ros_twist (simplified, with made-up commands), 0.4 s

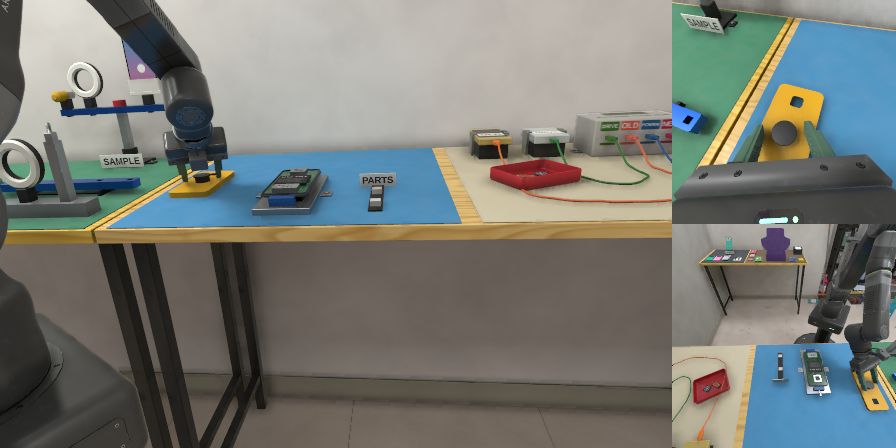R 552 288 891, 39 58 -71, 83 -56 0, 57. Camera 23 -518 1100, 72 61 -35, 63 -78 -6

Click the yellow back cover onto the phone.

twist: {linear: {x: -0.001, y: 0.000, z: 0.000}, angular: {x: 0.00, y: 0.00, z: 0.00}}
gripper: {position: 0.017}
